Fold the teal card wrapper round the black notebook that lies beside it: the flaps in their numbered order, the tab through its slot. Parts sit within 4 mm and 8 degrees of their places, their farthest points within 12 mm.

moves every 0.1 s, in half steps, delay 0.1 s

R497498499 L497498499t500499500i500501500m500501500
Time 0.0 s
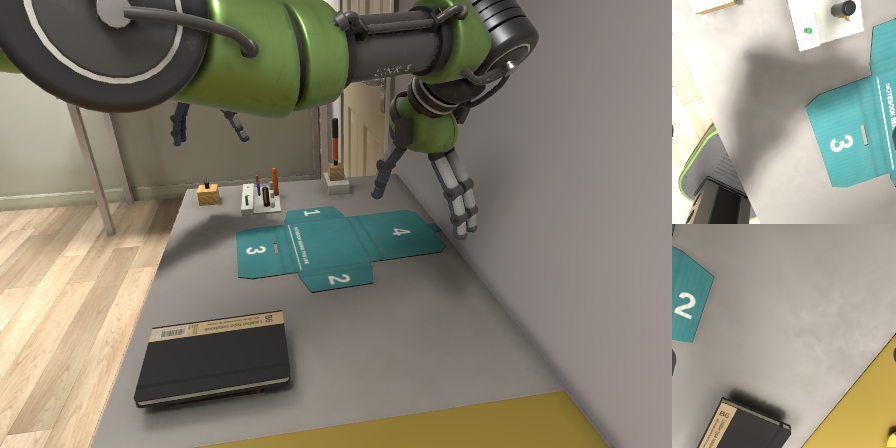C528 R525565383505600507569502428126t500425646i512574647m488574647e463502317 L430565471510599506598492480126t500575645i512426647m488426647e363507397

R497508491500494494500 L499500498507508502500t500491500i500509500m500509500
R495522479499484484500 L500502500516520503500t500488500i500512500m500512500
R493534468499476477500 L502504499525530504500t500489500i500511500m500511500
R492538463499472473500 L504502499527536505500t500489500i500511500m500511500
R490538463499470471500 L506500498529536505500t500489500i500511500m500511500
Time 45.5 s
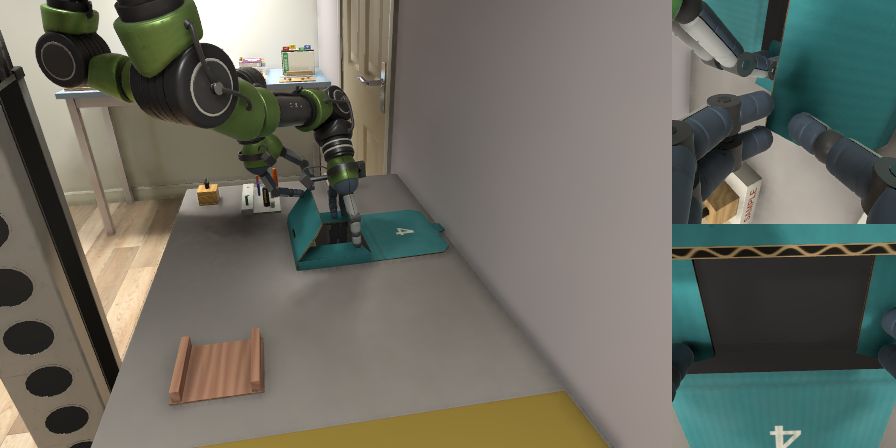C528 R502606446508600504474499596111t500436646i512564647m488564646e450525391 L479593462568573509432568472007t500510644i512485647m488486647e369526474

L489534510464490483500t500502501
L484532508464490483500t500504501i500504498
L481532506464490483500t500506502i500507497
L479534505463490483500t500508503i500511496
L482528504464490483500t500509504i500505499
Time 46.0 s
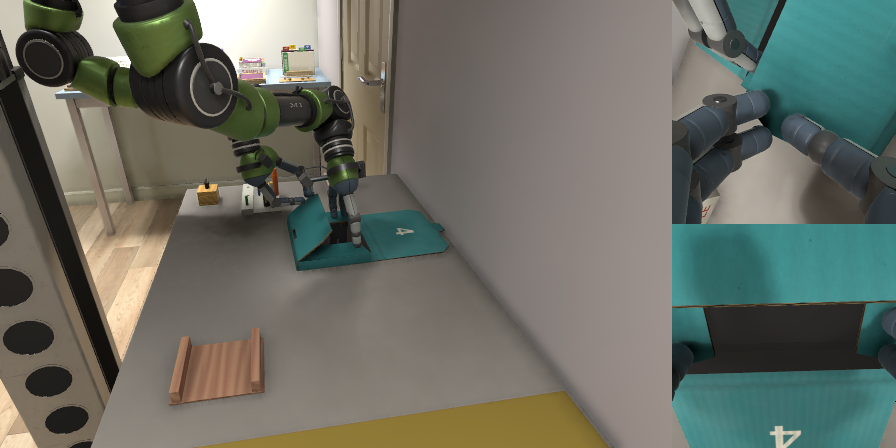C528 R502606446508600504474498596111t500436645i512564647m488564646e450525391 L477599464577564496443565450005t500508643i512485647m488486647e363525469

L484524503464488483500t500510504i500501500
Rt500500501 L486522503464488483500t500511504i500499501
L485520501464488483500t500512504i500499501
L485520501464488481500t500512504
L485520501464488481500t500512504
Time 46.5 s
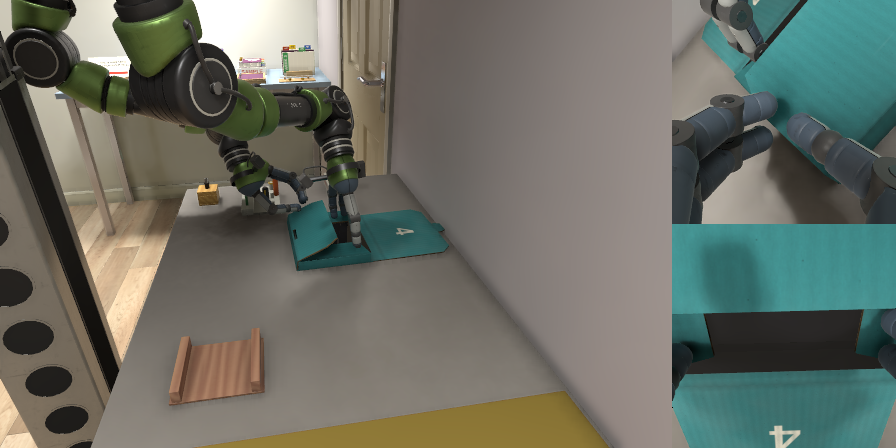C528 R502606446508600504474499596112t500435646i512563647m488564646e450525391 L475602465585550488457556429007t500511644i512487647m488487647e362524462

L487522500464488481500t500512504
Rt500501500 L489522499471490484500t500512504
L490524497
L492522494493498498500t500512503
L496520493
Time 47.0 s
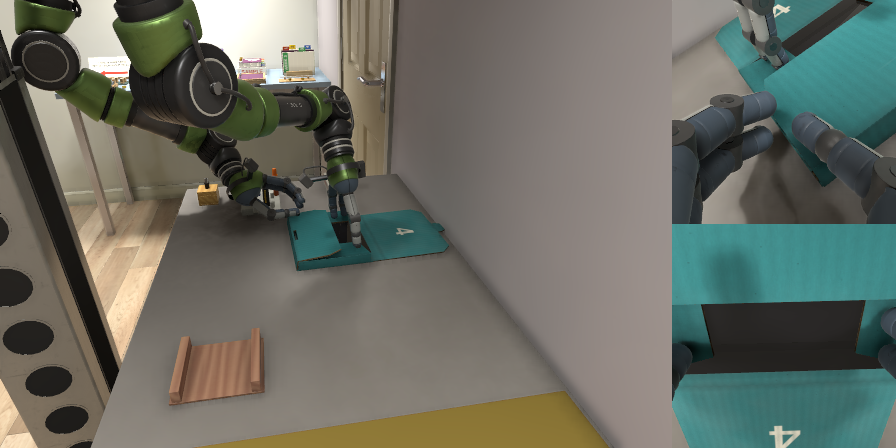C528 R502606446508600504473498596112t500435646i512563647m488564646e450525391 L473605466592536485469545416009t500513646i512487647m488487647e366524458

R498510494
R499500496i500501500 L496516495
R503486501503496503500 Lt500513503
R511470507506490506500
R513466508506488506500 Lt500515504
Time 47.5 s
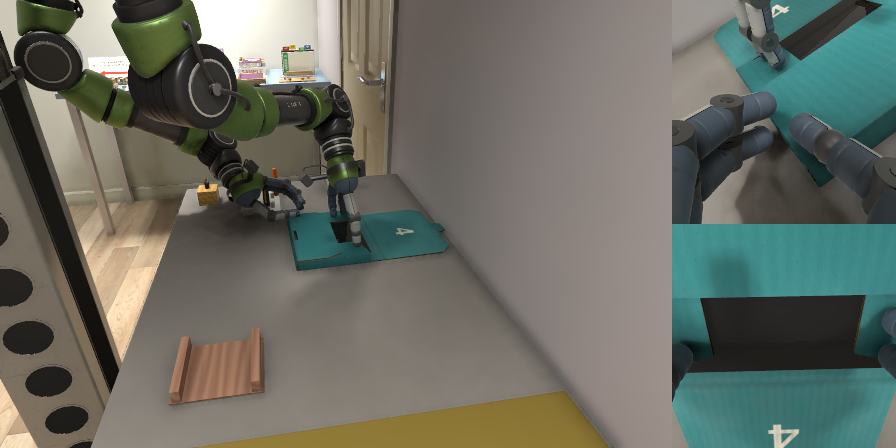C528 R502605447507600505472497596112t500436646i512564647m488564646e449526391 L474605465592536485469543416008t500512645i512487647m488487647e367525458

R510478505t500499500
Ri500499500
Lt500516504
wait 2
Lt500517504
hold
R499500498 Lt500517504
Lt500517504
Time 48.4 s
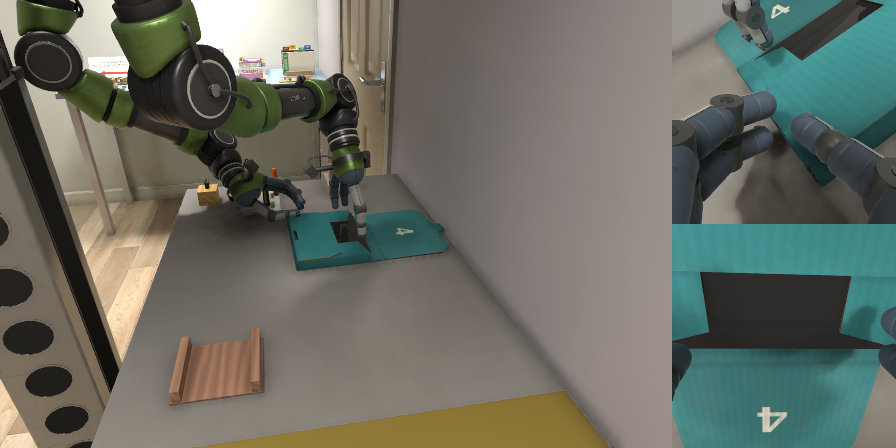C528 R504601448505600507468495595112t500435646i512563647m488564646e449526390 L474605466592536485469543415009t500513645i512487647m488487647e367525458

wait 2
R535502528497498492500 L496516495t500518505
R566504556497498486500 L499516496
R584506573497498480500 L499516498
R578512568497498478500 Lt500518504
R562518553497498478500 L501516497t500518504
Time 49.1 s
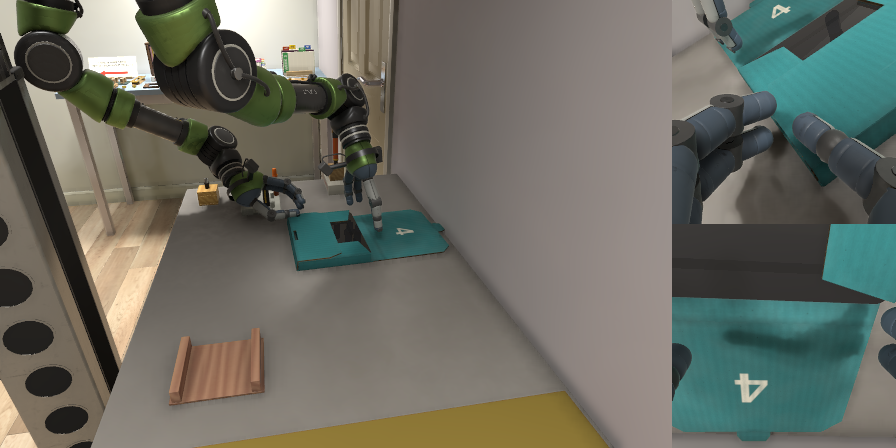C528 R514602456513599506467499594112t500435646i512563647m488564646e455522399 L474605466592536484469543415010t500514646i512487647m488487647e367525458

R546522537497496478500
R532534521497498484500
R522540509
R516534492
R512520475
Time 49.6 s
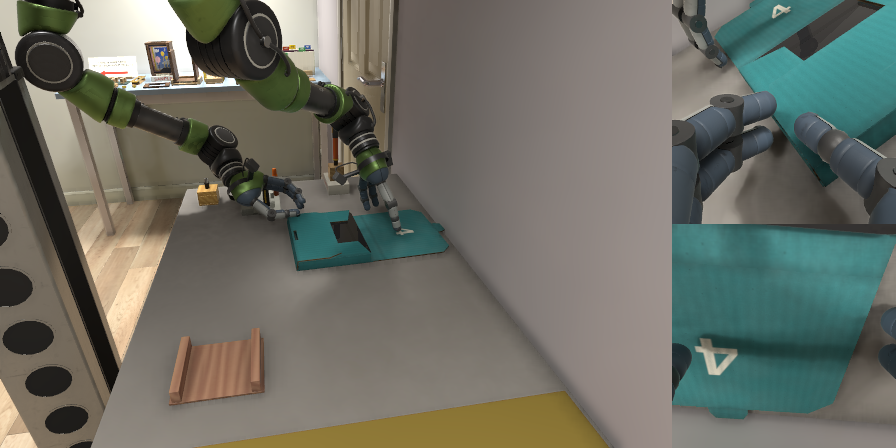C528 R523608462524597503466505594112t500435646i512563647m488564646e463514412 L474605466592536484469543415011t500515646i512487647m488487647e367525458

R508508451500504500500 L500518494503504503500
R505504433500508500500 L499518492503508503500
R501502428500510500500 L499518490503510503500t500516504
R498502431500512500500i500494502 L497518491503510501500
R493502437498512501500i500493502 L495518491503512501500
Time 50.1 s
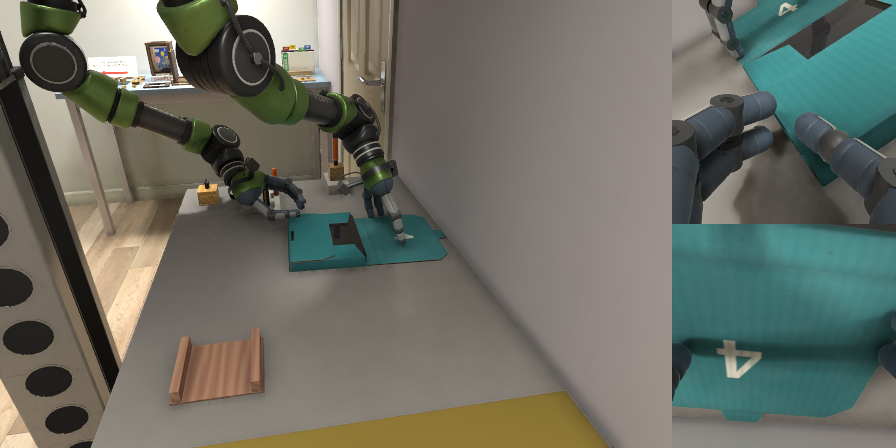C528 R524610452525597504470504595115t500435646i512569645m488564646e461519405 L474605465591536480465543417011t500515646i512487647m488487647e369525458

R490502440498512501500i500492502 L495518491503512503500
R487502443498512501500i500491502 L495518491505512502500
R485502444498512501500i500490502 L495518491505512502500
R481502443498512501500 L493518492505512502500t500515503
R480504448498510501500i500491502 L493518492503510503500t500514503
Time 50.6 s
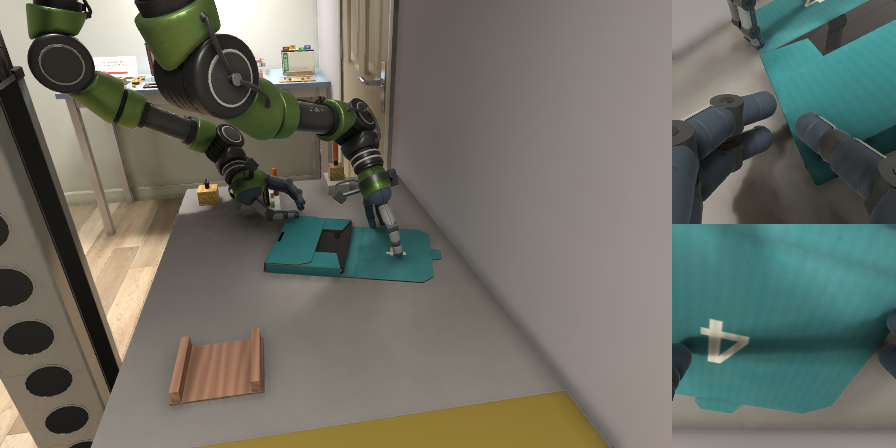C528 R522609440525597501479504598113t500435646i512566646m488564646e456523395 L473605464589535472458543420012t500516646i512487647m488487647e371526459

R485504461i500491502 L494518494503508503500
R492500482
R500480506i500491502
R507462525 Lt500513503
R507462527
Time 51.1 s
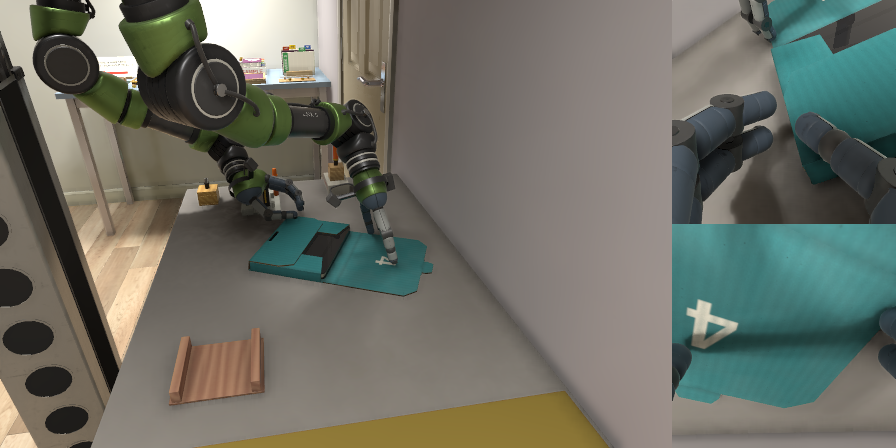C528 R520608435525597500483504598110t500435646i512560647m488564646e452525390 L473605464588536468454543422011t500516646i512487647m488487647e373526459

R504478518498500501500i500503500
Ri500506499
Ri500506499
Lt500512503
R502500495503500501500t500503499i500498499m500495500
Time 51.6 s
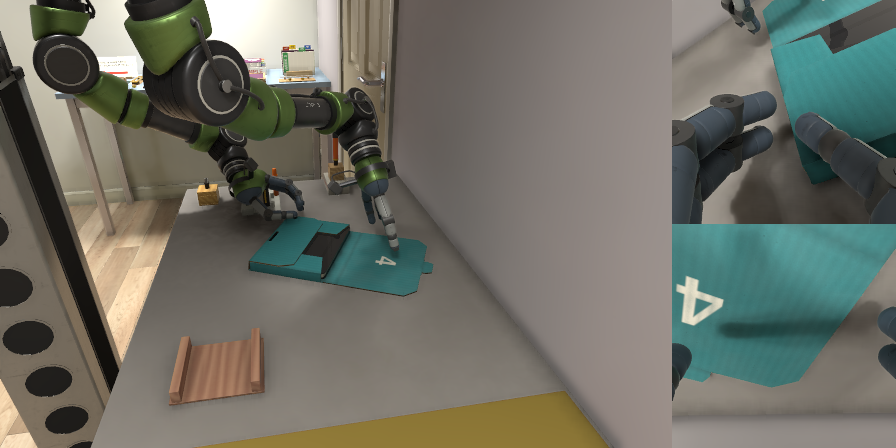C528 R521604438524597499483505598111t500435646i512562647m488564646e453525392 L473605464588536468454543422011t500515646i512487647m488487647e373526459

R505492473513500506500t500511500i500490500m500487501 L497518497
R509484446525498512500t500511500i500489500m500487501
R511476428534496518500t500512500i500489500m500487500 L499518498
R511476422538496519500t500511500i500489500m500489500 Lt500511503
R513478426538496519500t500512500i500489500m500489500
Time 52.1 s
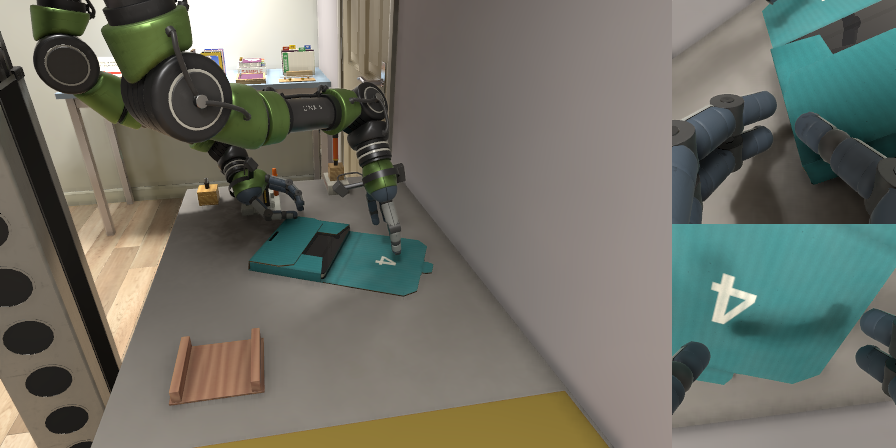C528 R522601430517598514482489598084t500448646i512550647m488549647e449527383 L473605464588536468454543422011t500515646i512487647m488487647e373526459

R512482430538498519500t500503500i500498500m500498500 L500518500
R513482434538496519500t500512499i500491499m500490499
R515484438539496521500t500501500i500500499m500499500
R514488442539496521500t500512498i500491499m500491499 Lt500510503
R515490446536498519500t500499500i500499500m500501500
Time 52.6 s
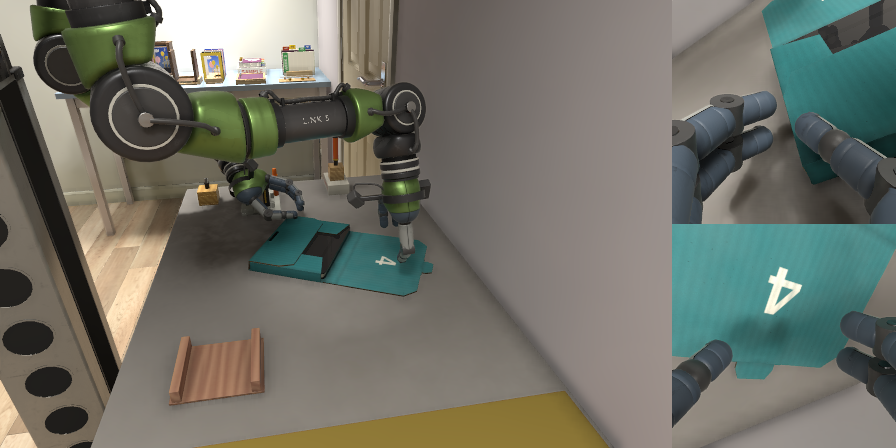C528 R524597416502591542483459589063t500460645i512541646m488539646e442529373 L473605464588536468454543422011t500515646i512487647m488487647e373526459

R515492452536498519500
R515492457536496519500
R514494461537492517500
R513496464538488512500
R512502466537486510500 Lt500509503
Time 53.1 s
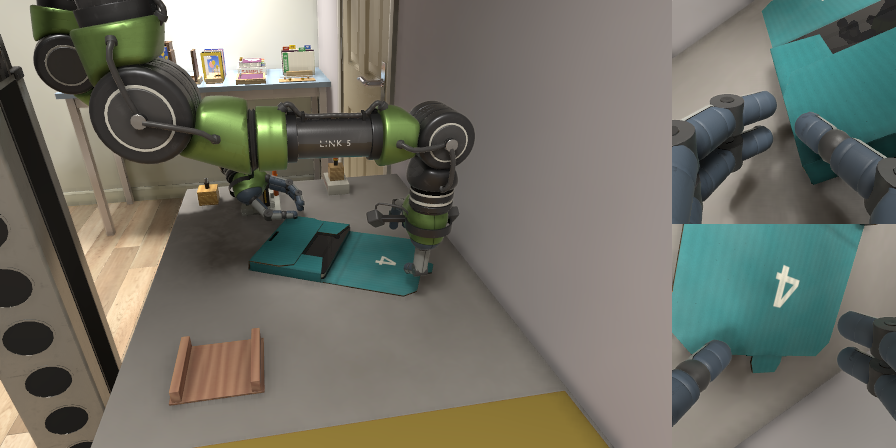C528 R526595406488574566488433573063t500460645i512539646m488539646e446528371 L473605464588536468454543422011t500515646i512487647m488487647e373526459

R511506469537486510500
R511512471537484510500
R510514473537484510500
R511518475537484509500
R509518478535486509500
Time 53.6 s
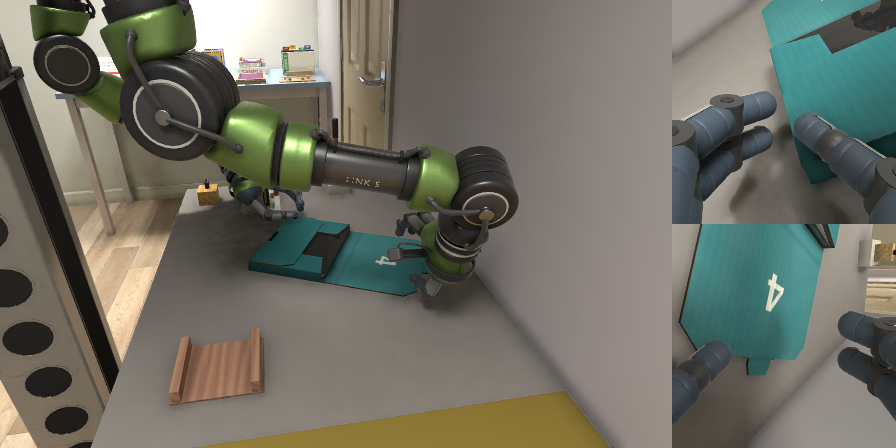C528 R528596399475551582486414549063t500459645i512539646m488539646e456527369 L473605464588536468454543422011t500515646i512487647m488487647e373526459

R506514487523492507500
R502506495511496502500
hold
hold
R501500502
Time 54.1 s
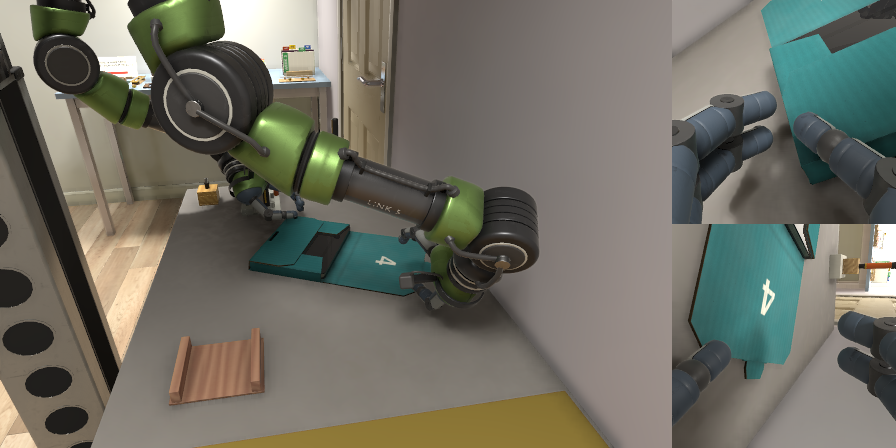C528 R529598397469539587487408536063t500459645i512539646m488539646e466524366 L473605464588536468454543422010t500515646i512487647m488487647e373526459

R501504502 Lt500509503
R501516502
R499528504 Lt500509503
R500530506 Lt500509502
R499524509
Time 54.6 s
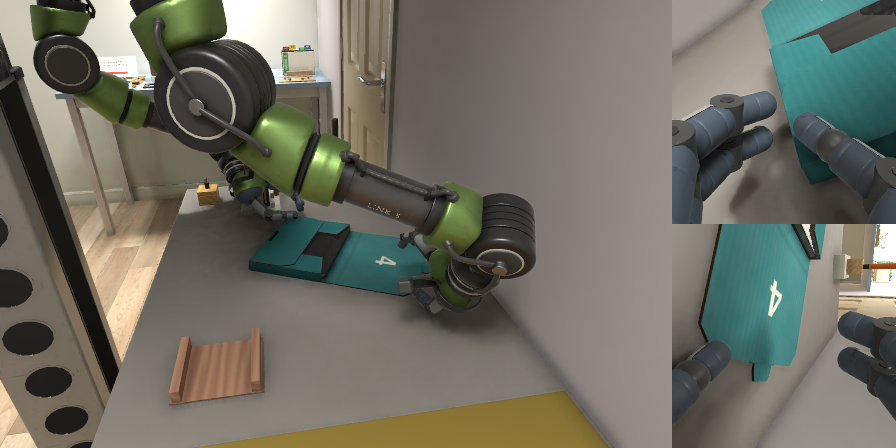C528 R528601397469539587487408536063t500459645i512539646m488539646e467524366 L473605464588536468454543422010t500514646i512487647m488487647e373526459

R496516514498500501500
R491506518
R491490518
R492474513
R491462511
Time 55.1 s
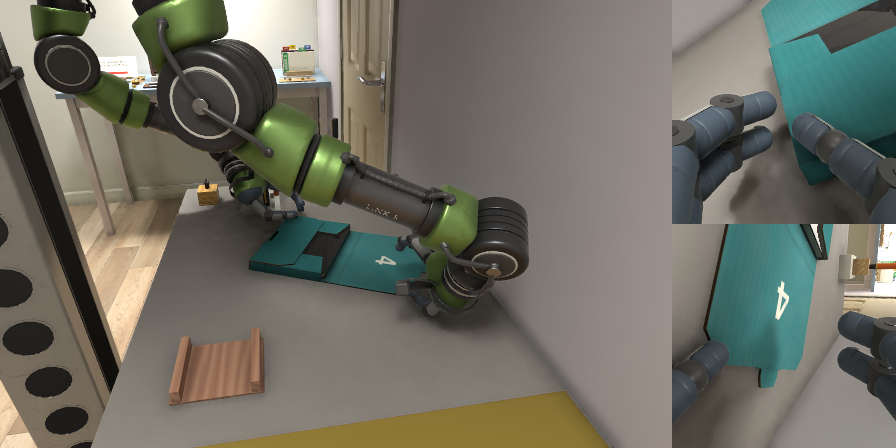C528 R528602399469540586486408538065t500457645i512539646m488539646e467524366 L473605464588536468454543422009t500513645i512487647m488487647e373526459

R489452510 Lt500511504
R483442512t500504500
R477432514
R475430513
R470432512 L499516498t500512504
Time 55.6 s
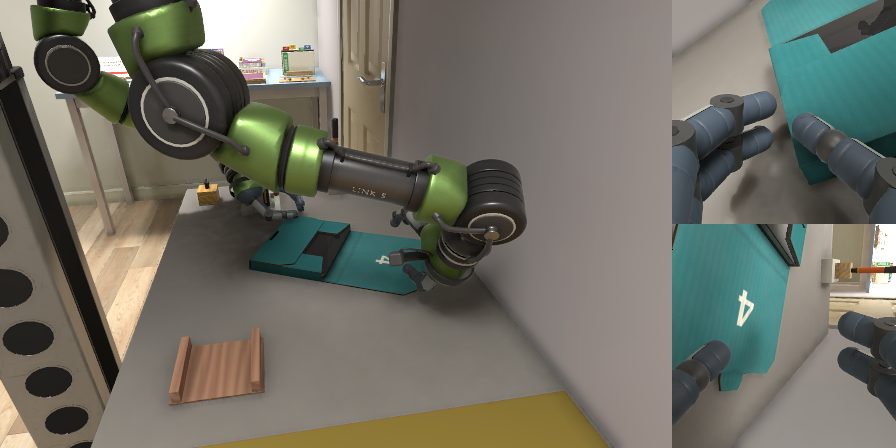C528 R525590401469540586487408538063t500460645i512539646m488539646e459526367 L473605464588536468454543422010t500514645i512487647m488487647e373526459

R467438514t500499500
R463442515
R463452515
R468462511
R489476491
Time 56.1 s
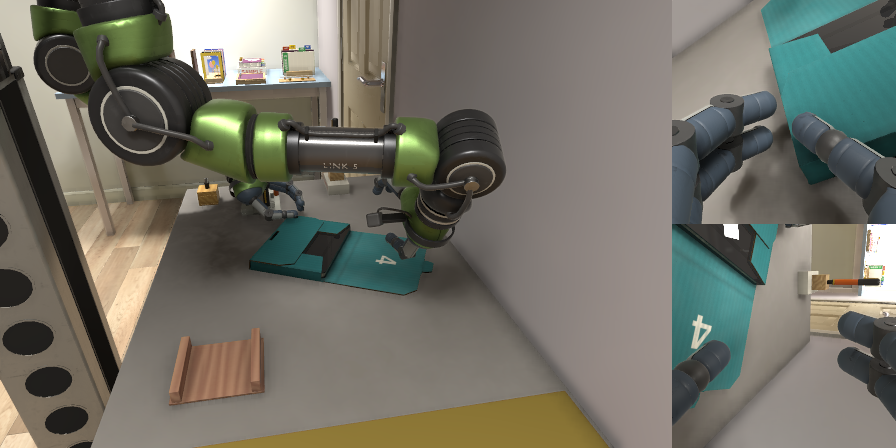C528 R517578404469540586487408538063t500459645i512539646m488540646e448528369 L473605464588536468454543422010t500514645i512487647m488487647e373526460

R516492471 Lt500513504
R544528462
R560562465
R563594474
R554610484
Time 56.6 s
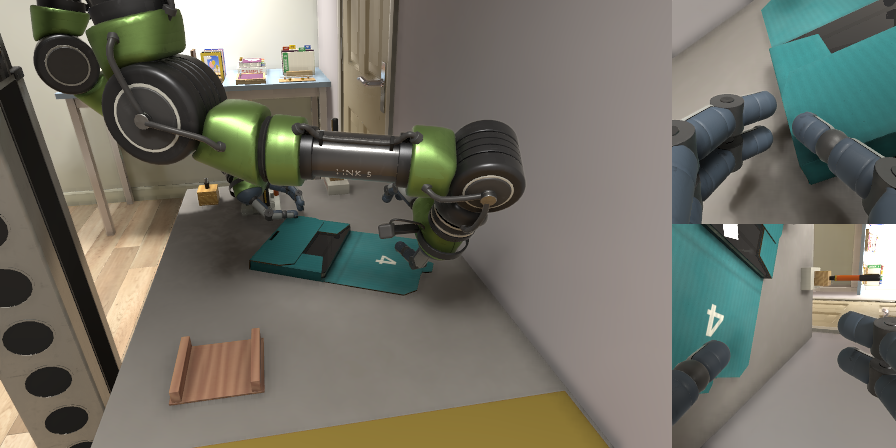C528 R523582398469539587487408537063t500459645i512539646m488540646e452527368 L473605464588536468454543422010t500514646i512487647m488487647e373526460

R536612494
R518600502
R504566507
R499534504
Lt500514504
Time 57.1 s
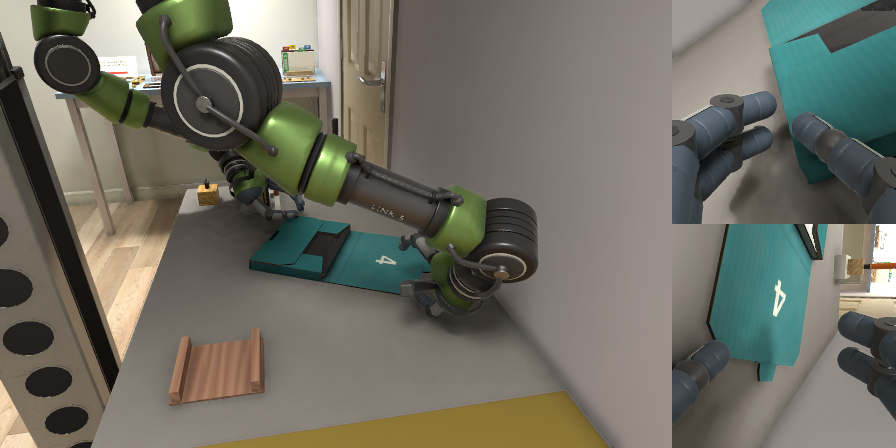C528 R529602397469539587487408536063t500459645i512539646m488540646e469523365 L473605464588536468454543422010t500514646i512487647m488487647e373526459

hold
R501500502
Lt500514503
hold
R501500504
hold
R501500504 Lt500515504
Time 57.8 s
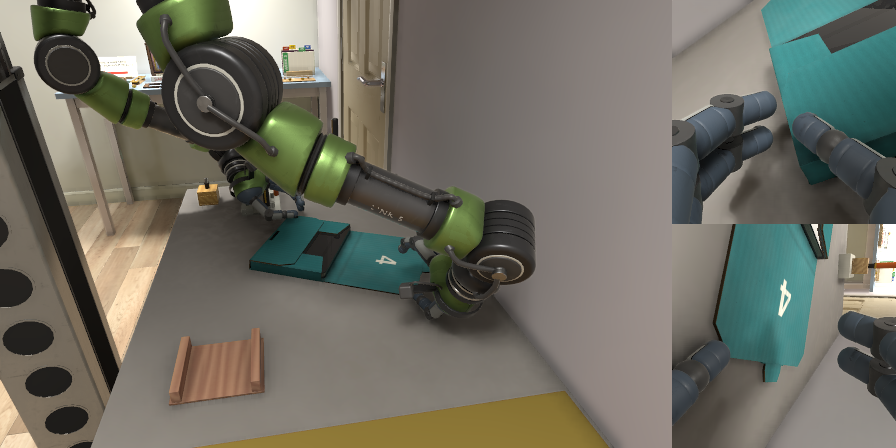C528 R529602397469539587487408537063t500459645i512539646m488540646e469523365 L473605464588536468454543422010t500514645i512487647m488487647e373526459

hold
hold
R500504506
R498506513
R494506519
R491502522
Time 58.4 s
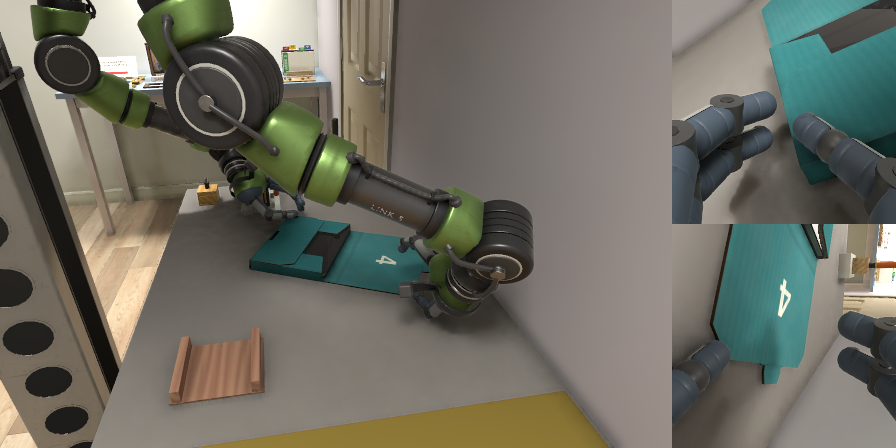C528 R529603399469539587487408537063t500459645i512539646m488540646e469523366 L473605464588536468454543422010t500514645i512487647m488487647e373526459

R491490518
R490476514
R487462513t500502501 Lt500516504
R485452511t500505501
R479442513t500507501
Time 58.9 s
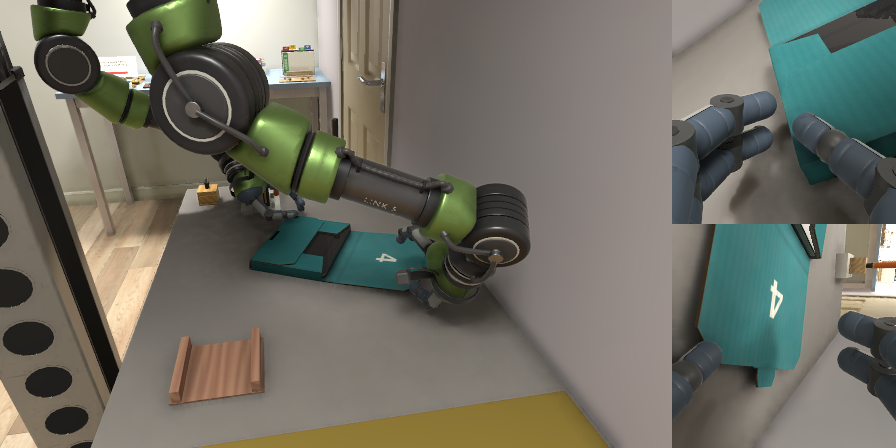C528 R528598400470541586486409538069t500454645i512539646m488540646e465524367 L473605464588536468454543422010t500514645i512487647m488487647e373526459

R474434517t500509500
R475430513t500502500
R472432512
R466438512503498501500
R463442515
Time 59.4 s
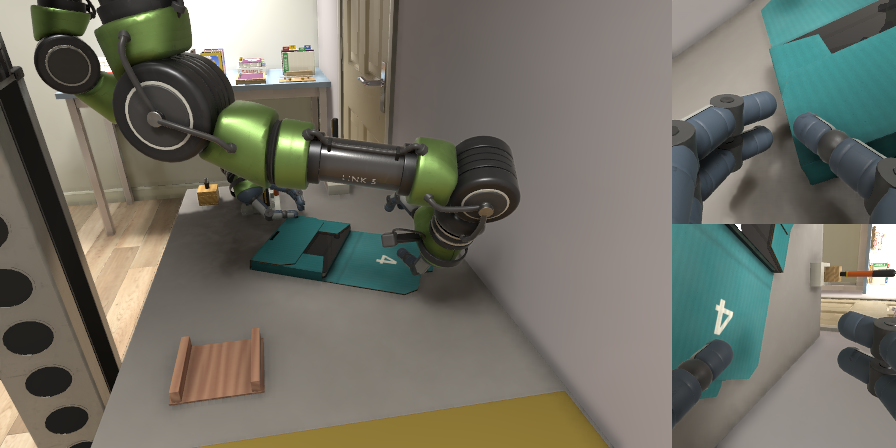C528 R522584403469540586487408538062t500460646i512539646m488540646e455527368 L473605464588536468454543422010t500514645i512487647m488487647e373526460

R463452515
R467462514
R478476510
hold
Lt500516505
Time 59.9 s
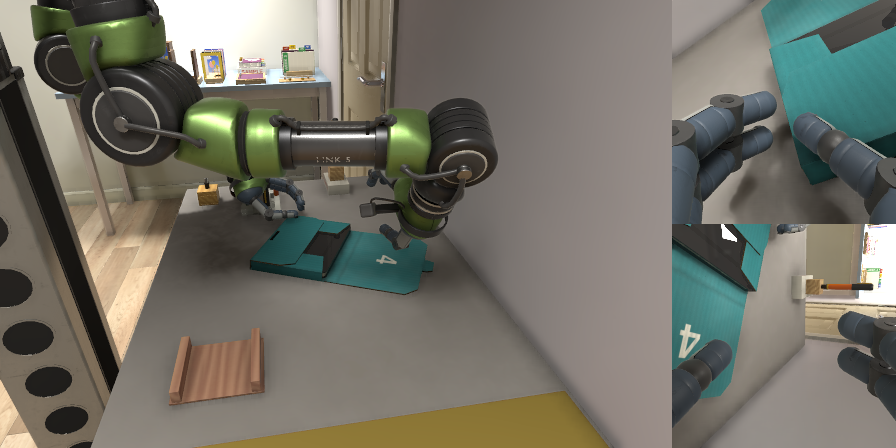C528 R515575406469539586486408537062t500460646i512539646m488540646e446528369 L473605464588536468454543422010t500514645i512487647m488487647e373526460

hold
hold
R526520483 Lt500516504
R552540465
R565558457
R563566462
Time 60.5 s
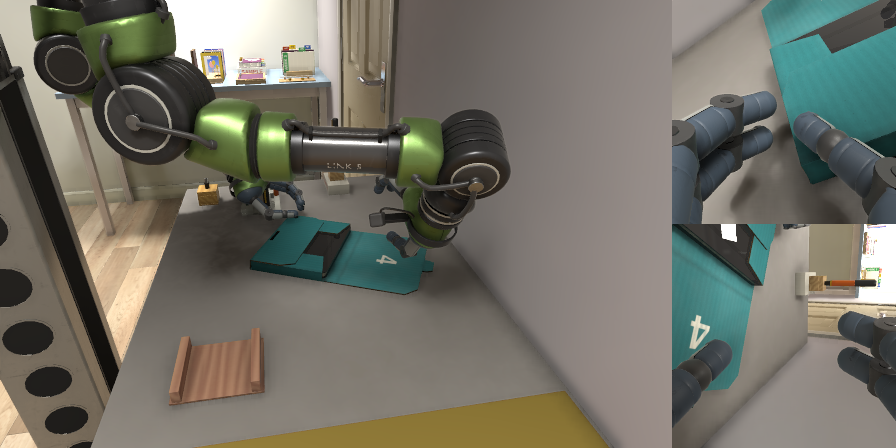C528 R520579402468539587487408536062t500460646i512539646m488540646e449528369 L473605464588536468454543422010t500514646i512487647m488487647e373526460

R548572473
R535574484
R522580497
R514580504 Lt500516503
R505568509
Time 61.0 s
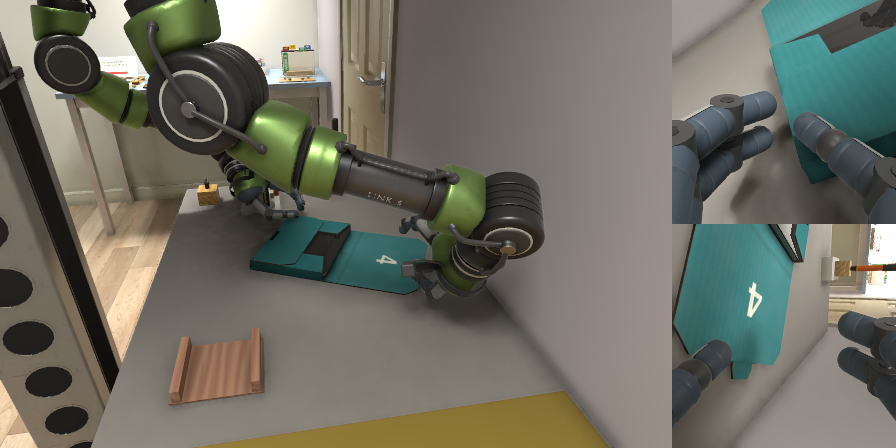C528 R529595398468538587487408536062t500460646i512539646m488540646e465524366 L473605464588536468454543422010t500514646i512487647m488487647e373526459

R499548509
R498526507
hold
hold
Rt500498499
